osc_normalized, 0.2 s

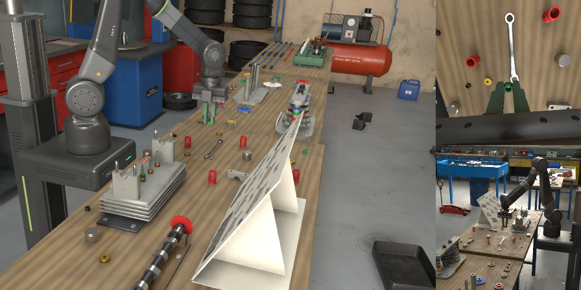R 424 158 945, 0 0 -100, 100 1 0, 13. Base. Camera 797 -1052 1400, -25 88 -40, 96 29 5

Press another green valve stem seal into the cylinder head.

[-0.063, -0.278, 0.102, 0.000, 0.000, 0.000, 1.00, 0.000, 0.000, 0.000]
